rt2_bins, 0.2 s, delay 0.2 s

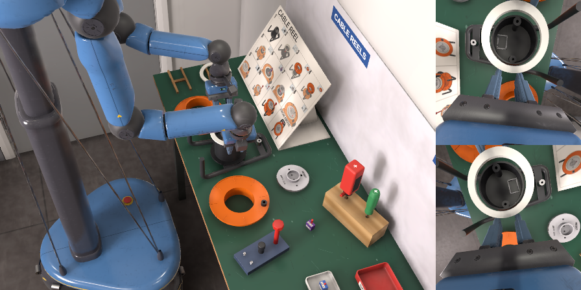R 424 -224 122, 2 28 -96, 100 -7 0, 30. L 432 -77 120, -2 -28 -96, -100 7 0, 30. Base. Camera 20 -1293 1496, 20 61 -77, 95 -31 0

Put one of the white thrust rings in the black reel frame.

0 128 128 109 128 128 128 174 128 128 109 128 128 128 174 128 128 128
